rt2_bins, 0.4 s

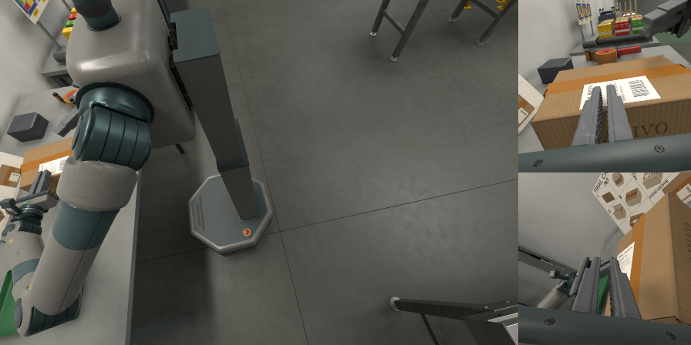R 517 -179 207, 71 69 -13, 17 -34 -93, 13. L 601 -40 144, 11 -98 -17, -99 -11 0, 8. Base. Camera -153 550 840, -7 -48 -88, -97 24 -5

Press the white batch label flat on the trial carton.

0 137 92 126 82 83 177 229 121 91 128 128 128 128 237 128 128 128
